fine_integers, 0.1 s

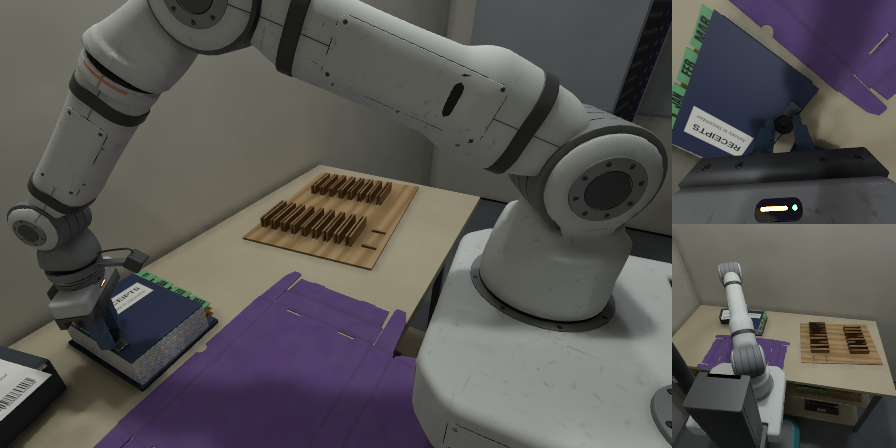R 659 241 87, 1 0 -100, -61 79 -1, 25. Base. Camera 123 434 535, 40 -76 -51, -89 -45 -3
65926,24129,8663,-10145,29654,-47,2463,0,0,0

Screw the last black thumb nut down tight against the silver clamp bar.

65946,24133,8781,-10031,29689,-35,1494,19,0,3
